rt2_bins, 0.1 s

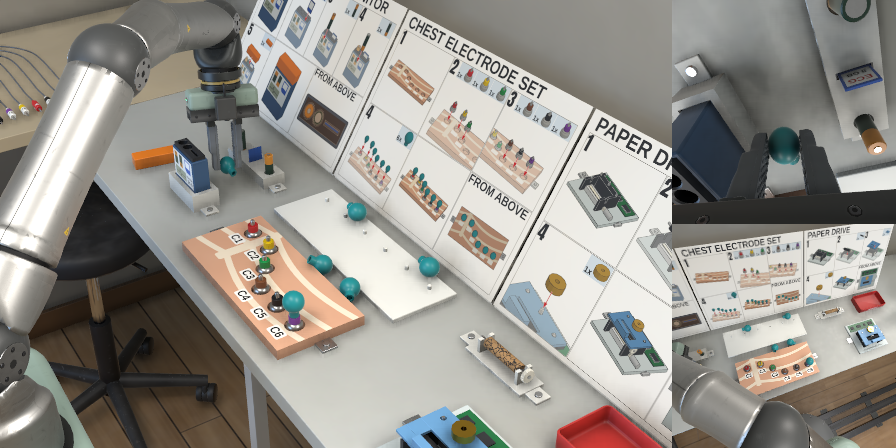R 523 374 892, -11 -23 -97, 97 -26 -5, 24. Camera -43 -967 1707, 42 73 -55, 86 -51 -2

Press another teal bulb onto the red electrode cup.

0 126 118 133 152 129 135 205
